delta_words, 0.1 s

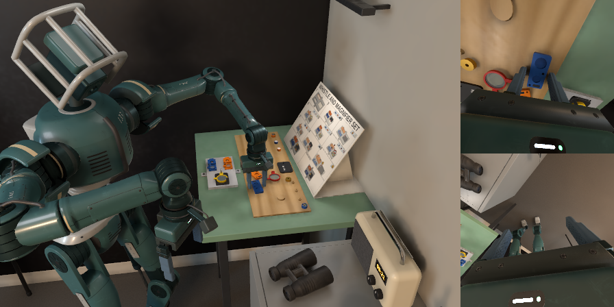R -127 644 609, 0 100 0, -43 0 -90, 110. L 62 882 1173, 0 100 0, -98 0 -20, 44. Base. Camera 904, -2 54 84, 100 4 0

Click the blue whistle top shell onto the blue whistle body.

R right 0 L right 0 close 40 B500500500
